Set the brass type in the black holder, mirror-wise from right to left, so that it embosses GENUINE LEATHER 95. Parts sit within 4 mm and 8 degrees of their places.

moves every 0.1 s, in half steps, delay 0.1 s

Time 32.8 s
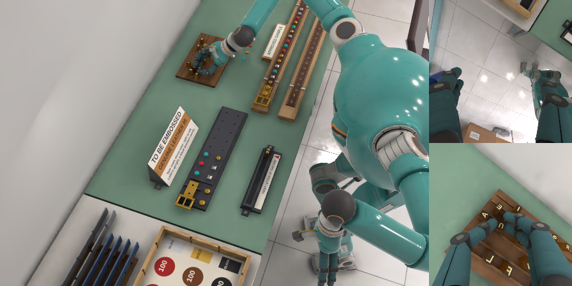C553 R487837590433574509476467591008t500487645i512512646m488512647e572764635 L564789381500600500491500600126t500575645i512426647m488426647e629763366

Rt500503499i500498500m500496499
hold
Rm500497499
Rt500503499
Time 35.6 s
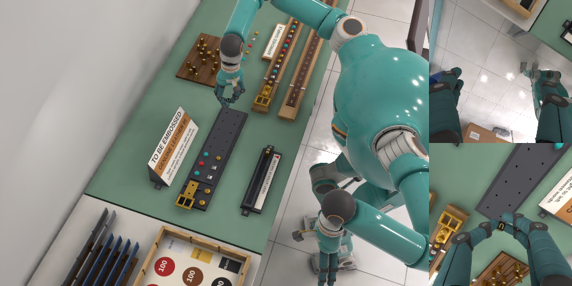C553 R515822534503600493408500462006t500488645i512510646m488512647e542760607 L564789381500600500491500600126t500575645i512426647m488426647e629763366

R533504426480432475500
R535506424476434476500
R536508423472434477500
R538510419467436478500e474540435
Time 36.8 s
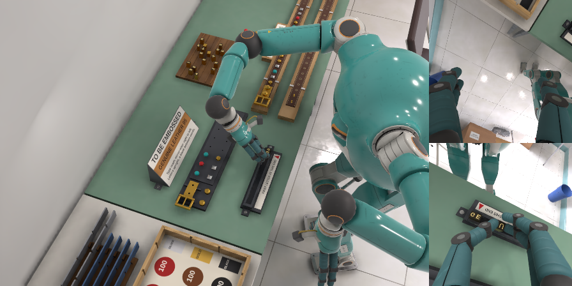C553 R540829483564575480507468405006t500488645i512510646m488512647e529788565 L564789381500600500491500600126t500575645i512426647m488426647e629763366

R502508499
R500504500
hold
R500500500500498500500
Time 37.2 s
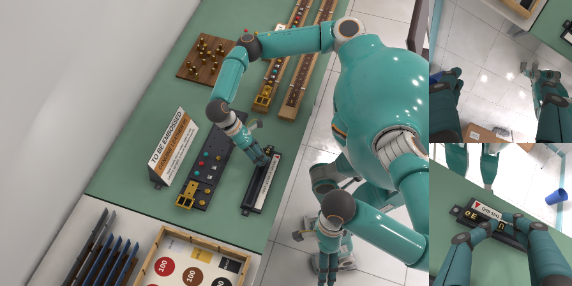C553 R540831482564574479508466406006t500488645i512510646m488512647e529788565 L564789381500600500491500600126t500575645i512426647m488426647e629763366

hold
hold
R500510500492504507500
R500518500485506510500
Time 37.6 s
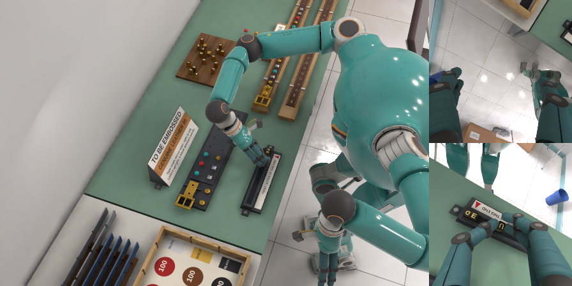C553 R540831482563574479509466406006t500488645i512510646m488512647e529789566 L564789381500600500491500600126t500575645i512426647m488426647e629763366

R501518502490504506500
R500514500
R499514498
R500514500
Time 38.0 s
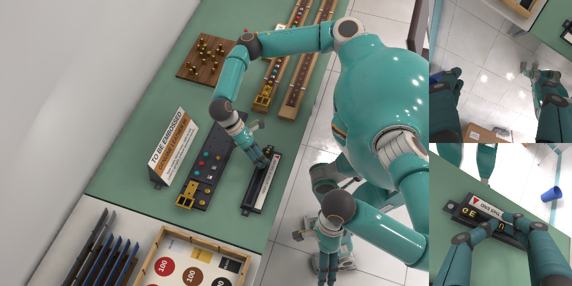C553 R540834482560575473508460409006t500488645i512510646m488512647e529791569 L564789381500600500491500600126t500575645i512426647m488426647e629763366

R501514502
R501512502
R500508500
hold
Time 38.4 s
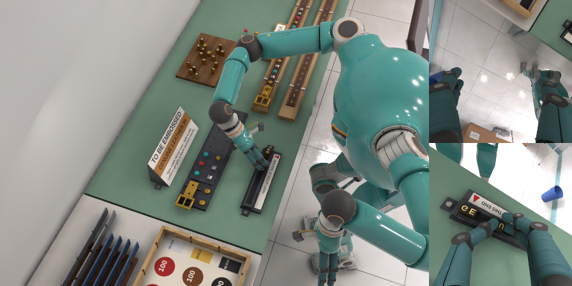C553 R540837482560575473508461408006t500488645i512510646m488512647e530793569 L564789381500600500491500600126t500575645i512426647m488426647e629763366

hold
Re498492501
Re494470502
Re491448502
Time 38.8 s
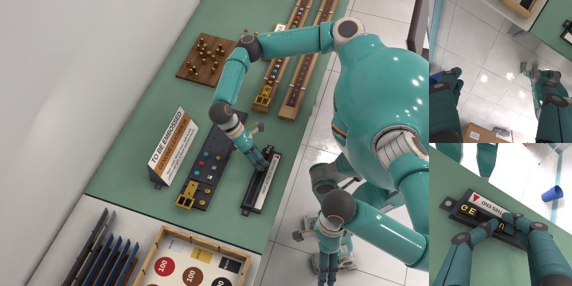C553 R540838482560575473508460408006t500488645i512510646m488512647e529790569 L564789381500600500491500600126t500575645i512426647m488426647e629763366

R499498498498500501500e492438499
Re493438492
Re495438488
Re498440486
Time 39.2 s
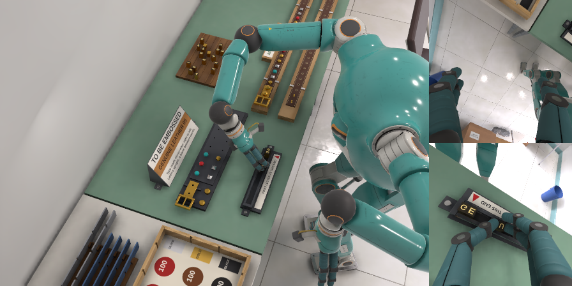C553 R540838482560575472508460409006t500488645i512510646m488512647e528777568 L564789381500600500491500600126t500575645i512426647m488426647e629763366

Re500444482
R502498499e503442479
Re504444475
Re506450473
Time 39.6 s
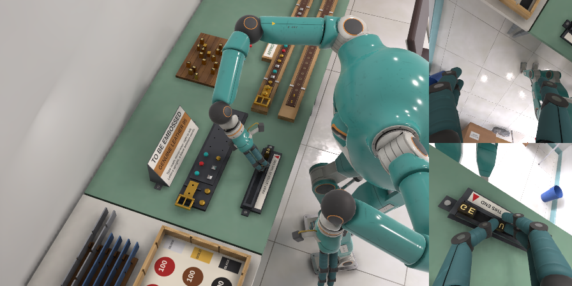C553 R540838482560575472508460409006t500488645i512510646m488512647e528764563 L564789381500600500491500600126t500575645i512426647m488426647e629763366

Re508452469
R499498498e508458469
Re505480485
hold
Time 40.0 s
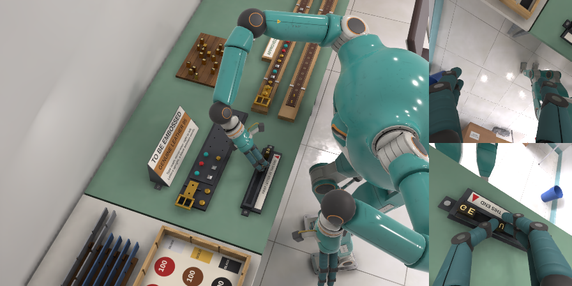C553 R540838482560575472507460408006t500488645i512510646m488512647e530757559 L564789381500600500491500600126t500575645i512426647m488426647e629763366

hold
hold
hold
Rt500501500m500498499
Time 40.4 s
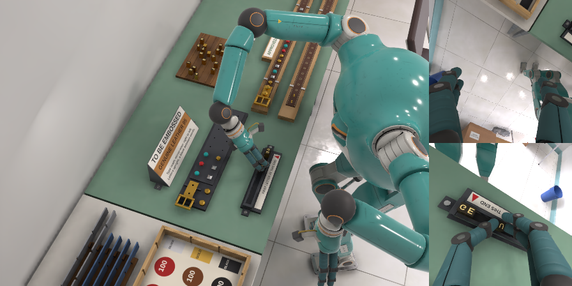C553 R540838482560575472507460409006t500488645i512510646m488512647e530756558 L564789381500600500491500600126t500575645i512426647m488426647e629763366

Rt500499500m500499500
R499500498t500498500i500502500m500502500e500506506
Rt500497500i500503500m500503500
Rt500496500i500505500m500505500
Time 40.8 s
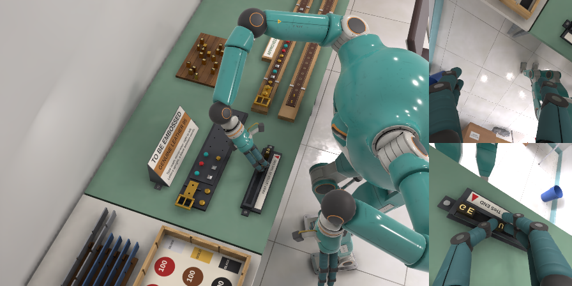C553 R540838482560575472508460408008t500486645i512511646m488513647e530757559 L564789381500600500491500600126t500575645i512426647m488426647e629763366

Rt500497500
Ri500503500
Rt500499500i500502500
hold
Re498508504
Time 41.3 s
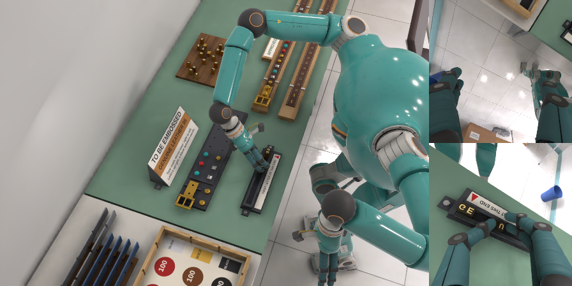C553 R540837482560575472508460409015t500484645i512515646m488517647e530757559 L564789381500600500491500600126t500575645i512426647m488426647e629763366

R502496499t500499500
R500488500e499502508
R498472501498498501500e500496516
R498458507498496504500e500492524
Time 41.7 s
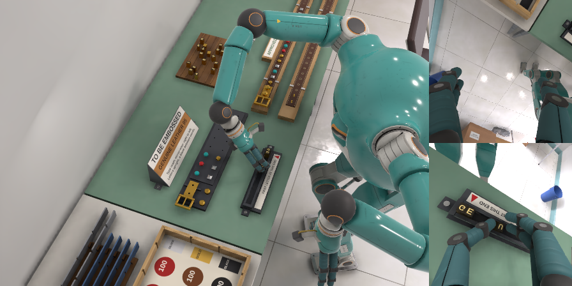C553 R540836482560575472508460409016t500483645i512516646m488517647e529758560 L564789381500600500491500600126t500575645i512426647m488426647e629763366

R493456528497492508500i500501500e499494544
R481466560494488511500e500504569
R472478589493482514500e507500584
R466484607493478519500e517486589
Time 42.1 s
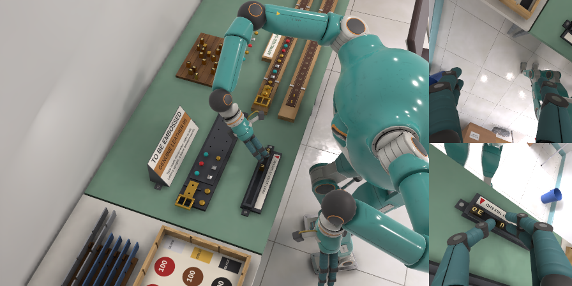C553 R538828489557578473515458410017t500483645i512516646m488517647e530757570 L564789381500600500491500600126t500575645i512426647m488426647e629764366

R463486612491474524500e523482586
R463490618491470524500e529486587
R463492618493466525500e533484580
R464494617493464525500e538484576
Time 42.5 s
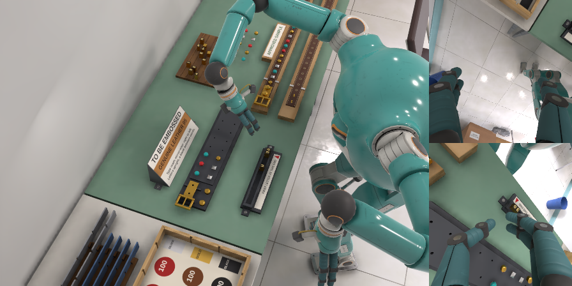C553 R529825516547586479543457420017t500483645i512517646m488517647e537753594 L564789381500600500491500600126t500575645i512426647m488426647e629763366

R464496617494464527500e539490572
R464496617494462527500e542494569
R464498617496460525500
R464502617498460525500
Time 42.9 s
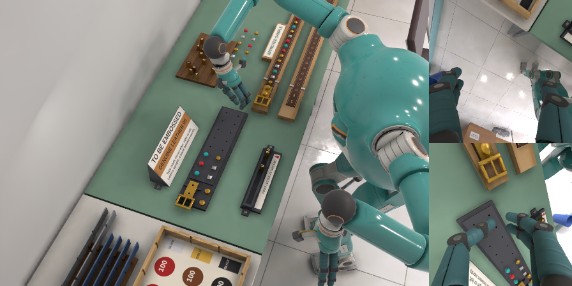C553 R521824542534593485571464439017t500483645i512517646m488517647e546752610 L564789381500600500491500600126t500575645i512426647m488426647e629763366

R461502617500460524500
R464506617501460523500e545500548
R464508617503462521500e545496543
R464508617504464520500
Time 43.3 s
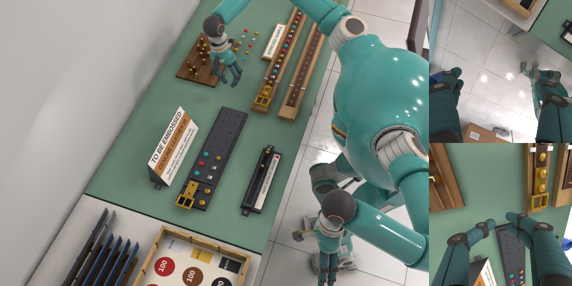C553 R513825565522597491589477461017t500483645i512517646m488517647e554753619 L564789381500600500491500600126t500575645i512426647m488426647e629763366

R463510615505466517500
R463512615505468514500
R468514606503472513500
R476516585504480510500
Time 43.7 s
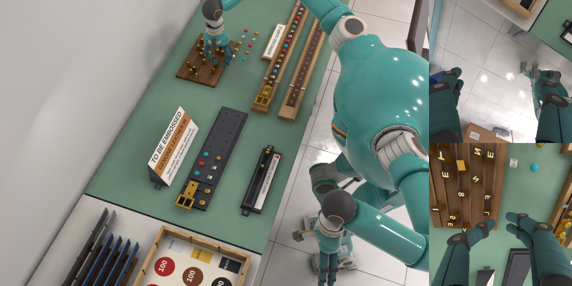C553 R504828594509600498599491487017t500483645i512517646m488517647e564755628 L564789381500600500491500600126t500575645i512426647m488426647e629763366

R482516558504486507500
R488518532504490505500
R495518512
R498512504
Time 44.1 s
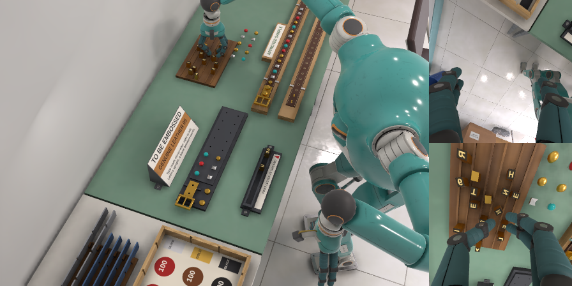C553 R500831605505600501600495497017t500483645i512517646m488517647e566756630 L564789381500600500491500600126t500575645i512426647m488426647e629763366

R500506500e502494499
hold
hold
R500500500500500500500
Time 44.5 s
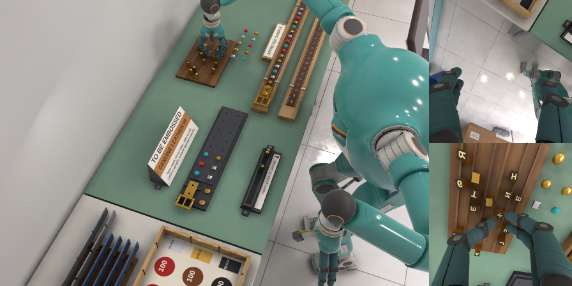C553 R500833605504600501600496497017t500483645i512517646m488517647e565756629 L564789381500600500491500600126t500575645i512426647m488426647e629763366

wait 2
R500506503
R501512504
R500516503
R498520501
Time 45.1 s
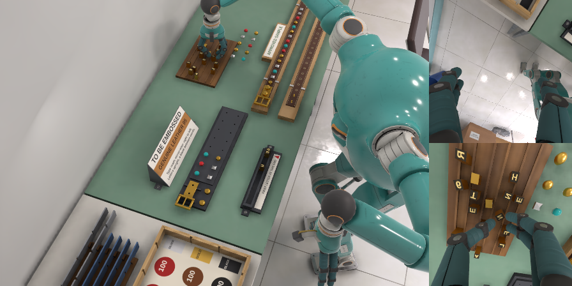C553 R500835606504600501600496497017t500483645i512517646m488517647e565757629 L564789381500600500491500600126t500575645i512426647m488426647e629763366

R500518500
R500512500
R500506500
hold
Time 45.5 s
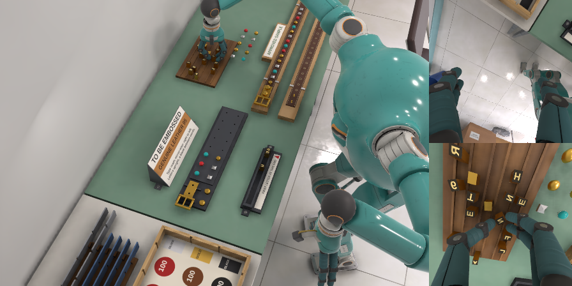C553 R500838606504600501600496497017t500483645i512517646m488517647e565757629 L564789381500600500491500600126t500575645i512426647m488426647e629763366

hold
Rt500503500i500497500m500495499
Rt500504500i500496500
Rm500495500
Rt500500501i500501500m500499500
Rt500503499i500499499m500498499
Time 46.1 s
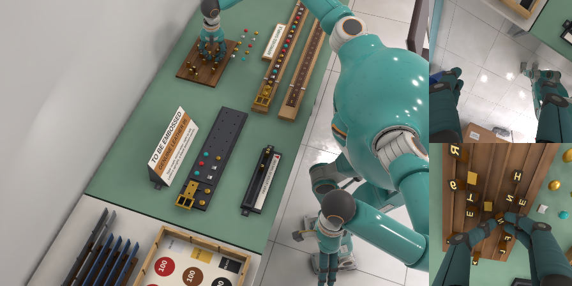C553 R500838606504600501600496497011t500486645i512514646m488513646e565757629 L564789381500600500491500600126t500575645i512426647m488426647e629763366

hold
Ri500497499m500498499
Ri500497500
hold
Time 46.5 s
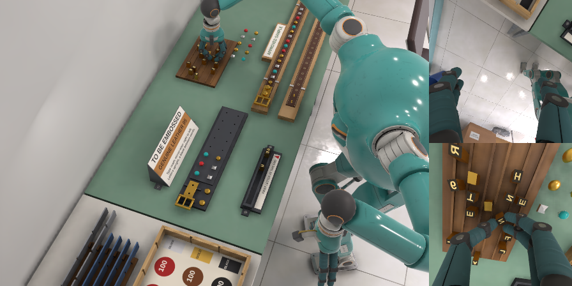C553 R500838606504600501600496497009t500487645i512514646m488511646e565757629 L564789381500600500491500600126t500575645i512426647m488426647e629763366

R499500498
hold
R497500500
R497498500
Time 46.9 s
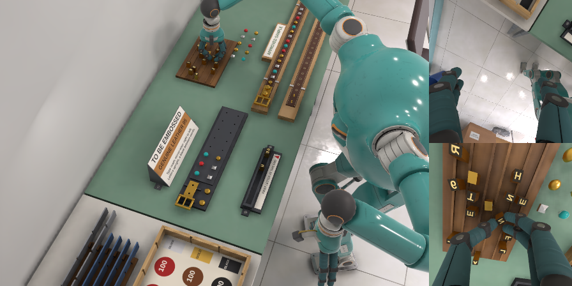C553 R500838605504600501600496497008t500487645i512514646m488511645e564757629 L564789381500600500491500600126t500575645i512426647m488426647e629763366

R500492500
R502482499
R502464499500502500500i500497499
R503452495
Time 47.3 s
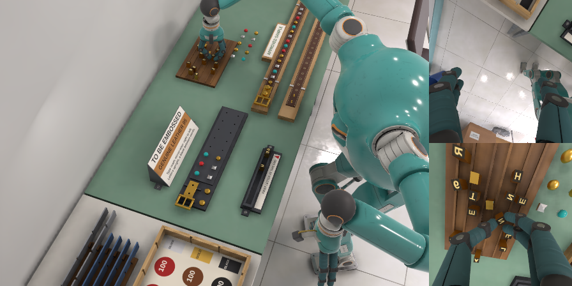C553 R500835605504600501600496497008t500487645i512514647m488511645e565756629 L564789381500600500491500600126t500575645i512426647m488426647e629763366

R510448472500506500500
R521454442500512500500
R530470413500516500500e495482491
R535484395500518500500e483484483
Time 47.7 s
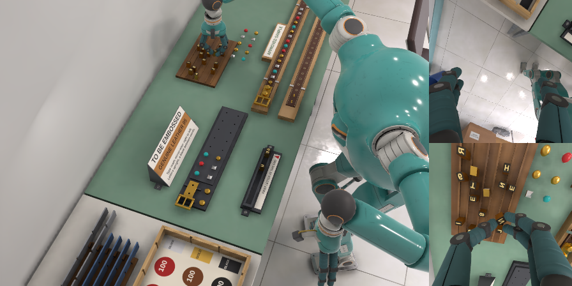C553 R503824597504600501599496490008t500487645i512514647m488511645e566753629 L564789381500600500491500600126t500575645i512426647m488426647e629763366

R538490386500520500500e476486479
R541494386500522500500e468490472
R541496386500522500500e462488466
R540498385499524498500e457490460
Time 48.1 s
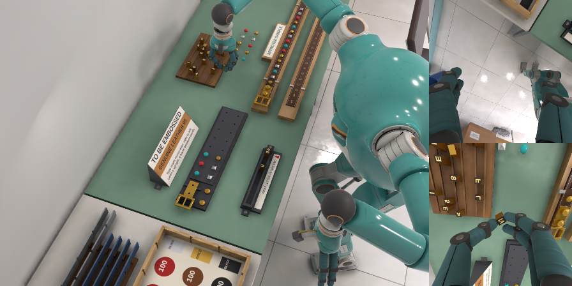C553 R512823572504600501597497475008t500487645i512514647m488511645e559750623 L564789381500600500491500600126t500575645i512426647m488426647e629763366

R540498385499526498500e453490453
R538500386500526500500e451486444
R540500385498526501500e450482435
R541504386499526498500
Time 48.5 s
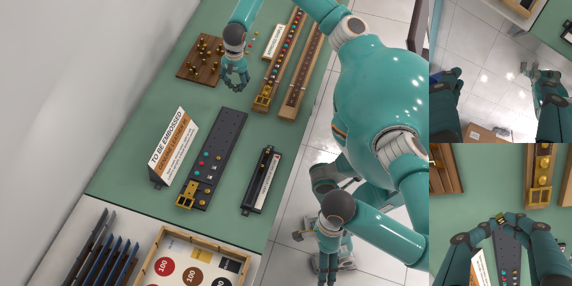C553 R519822550504600501591497460008t500487645i512514647m488511645e551748614 L564789381500600500491500600126t500575645i512426647m488426647e629763366

R541506386499526498500
R540508385497526500500i500496498
R540508385497524500500e459490402
R540510388500524500500e466488394
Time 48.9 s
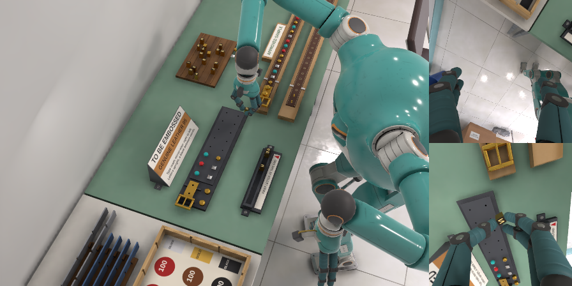C553 R530824522504600500581497441008t500487645i512514646m488511645e538746590 L564789381500600500491500600126t500575645i512426647m488426647e629763366

R540512388500522500500i500497499e471494392
R540514391497518500500e479504391
R536516407499514498500e486508406
R526516429499510498500e493508426
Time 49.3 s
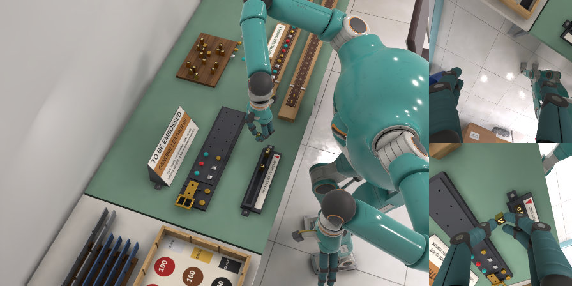C553 R538827498504600500571497430008t500487645i512513646m488511645e533746567 L564789381500600500491500600126t500575645i512426647m488426647e629763366

R515516457498506501500
R508520479498504501500
R503516492
R500508497
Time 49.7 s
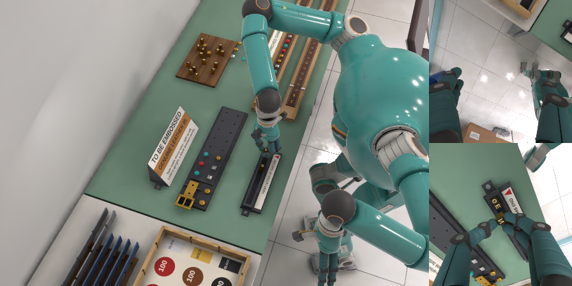C553 R541830490503600499568497426008t500487645i512513646m488511645e532747560 L564789381500600500491500600126t500575645i512426647m488426647e629763366

R498504501
hold
hold
hold
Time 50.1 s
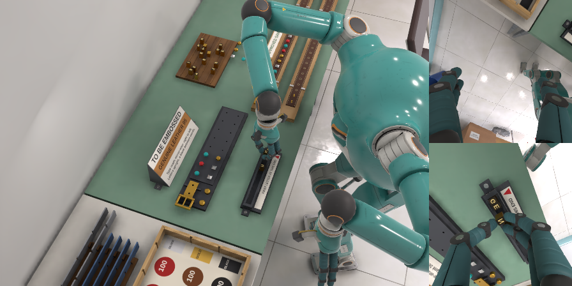C553 R541831490504600499568497426008t500487645i512513646m488511645e532748560 L564789381500600500491500600126t500575645i512426647m488426647e629763366

hold
R503500503499500498500
R507502508497500497500
R505508506497500497500
R501514502
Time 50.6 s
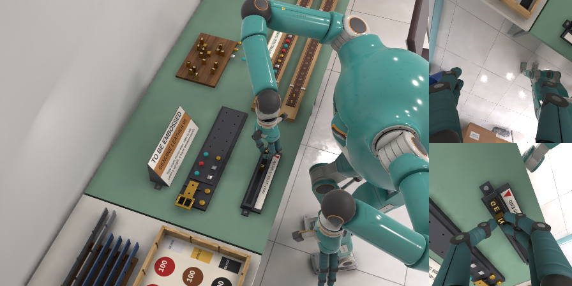C553 R542832490505600498568495426008t500487645i512513646m488511645e532748562 L564789381500600500491500600126t500575645i512426647m488426647e629763366

R500516500
R500514500
R500512500
R500512500
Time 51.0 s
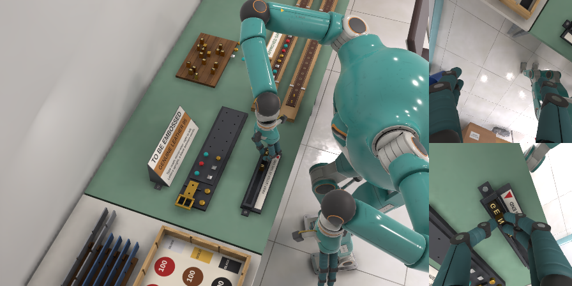C553 R542835491505600497568494427008t500487645i512513646m488511645e531750562 L564789381500600500491500600126t500575645i512426647m488426647e629763366

R500512500
R500512500
R500506503
R501502504
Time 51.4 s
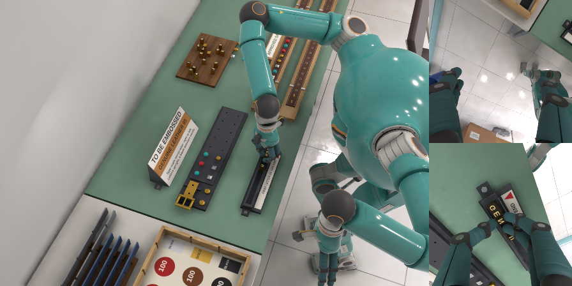C553 R542838491505600497568494427008t500487645i512513646m488511645e531752561 L564789381500600500491500600126t500575645i512426647m488426647e629763366

hold
hold
hold
Rt500501500i500499500
Rt500501500i500499500
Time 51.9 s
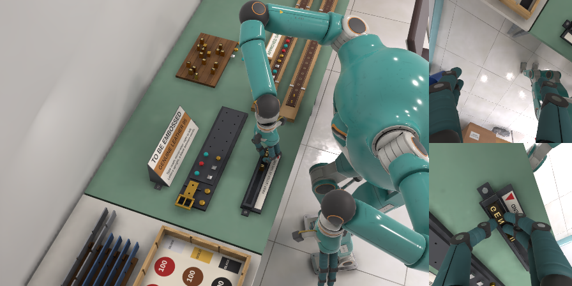C553 R543838491505600497568494426008t500487645i512514646m488511645e531752562 L564789381500600500491500600126t500575645i512426647m488426647e629763366

Rt500498500i500501500m500502500
Rt500497500i500502500m500503500
hold
Ri500502500
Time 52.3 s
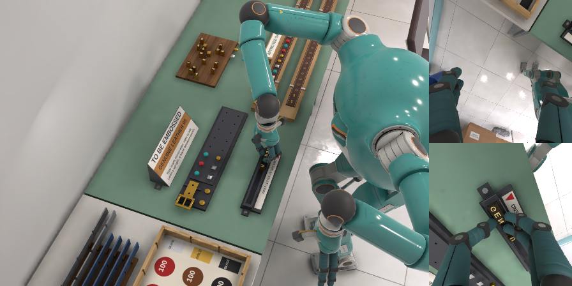C553 R543838491505600497568494426012t500485645i512515646m488512645e531752562 L564789381500600500491500600126t500575645i512426647m488426647e629763366

Rt500499500i500501500m500502501
Rt500499500m500503501
R502500499t500499500
hold
R502494499
R502486499m500501500
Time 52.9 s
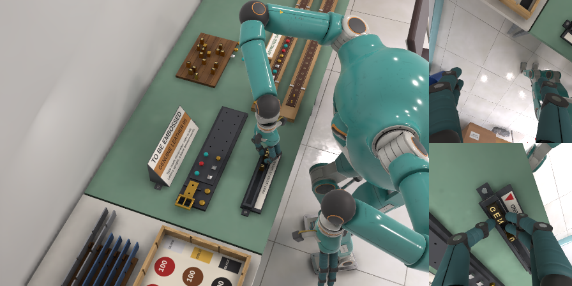C553 R543837491505600497568494426016t500483645i512516646m488516646e531752561 L564789381500600500491500600126t500575645i512426647m488426647e629763366

R500474503500502500500
R497458508500508500500e509470513
R484456525500518500500
R467466553503528500500
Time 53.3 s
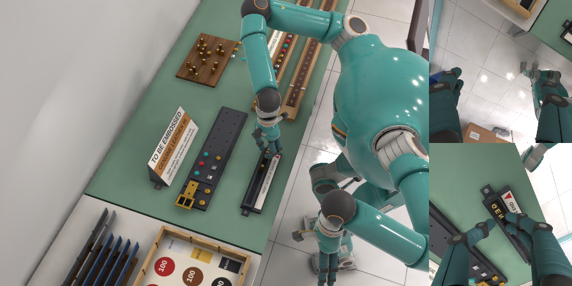C553 R542830492505600497564495424017t500483645i512516646m488516646e532748563 L564789381500600500491500600126t500575645i512426647m488426647e629763366

R452478579503538500500
R440484595503548500500e520486589
R435490602503556500500e526488589
R435490605503562500500e530492585
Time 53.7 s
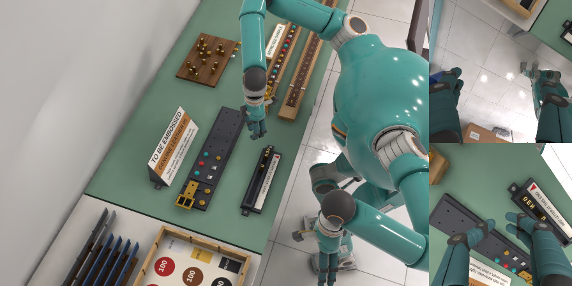C553 R531826510504600497537496407017t500483645i512516646m488517646e535744579 L564789381500600500491500600126t500575645i512426647m488426647e629763366

R437492604504566502500
R437494601504568502500
R438496600504568502500
R440500598504566502500e529504554
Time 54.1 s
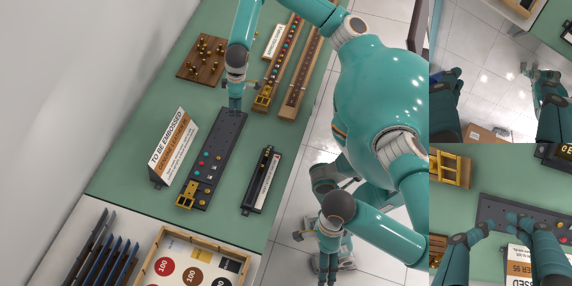C553 R515824535502600498481499402017t500483645i512516646m488517646e544744601 L564789381500600500491500600126t500575645i512426647m488426647e629763366

R441500597503566500500e528500544
R440500595501568502500
R440502595503568503500
R438506600503568503500
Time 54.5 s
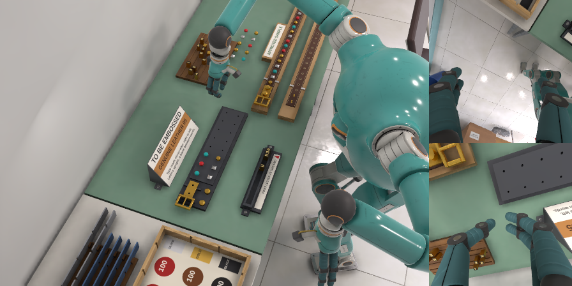C553 R502824556500600499434500424017t500483645i512516646m488517646e549745610 L564789381500600500491500600126t500575645i512426647m488426647e629763366

R438508602501566504500e514508522
R437508604501564504500
R435508602500560503500
R438512602501554502500
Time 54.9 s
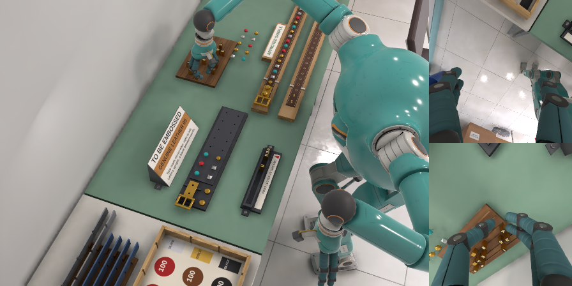C553 R488826579499600500407499464017t500483645i512516646m488517646e551748615 L564789381500600500491500600126t500575645i512426647m488426647e629763366

R443514593500544503500
R454516575500534503500e489514494
R468516552501524502500
R481518527501514502500
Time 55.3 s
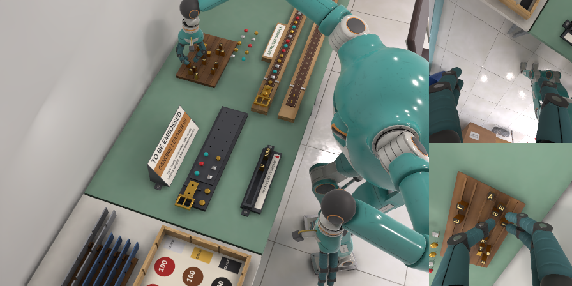C553 R478829595498600500401498490017t500483645i512516646m488517646e550752614 L564789381500600500491500600126t500575645i512426647m488426647e629763366

R492518512501506502500
R495512504501502502500
R500506500
hold
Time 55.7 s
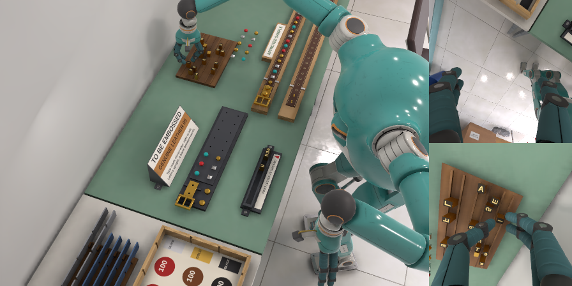C553 R476832597497600501400497495017t500483645i512516646m488517646e548754613 L564789381500600500491500600126t500575645i512426647m488426647e629763366

hold
R500500500
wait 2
R500506500
R500512503
R500518503
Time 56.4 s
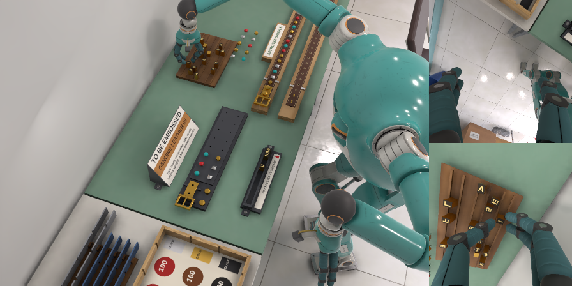C553 R477833597497600501400497494017t500483645i512516646m488517646e548754613 L564789381500600500491500600126t500575645i512426647m488426647e629763366

R500520500
R499518498
R499514498
R500506500
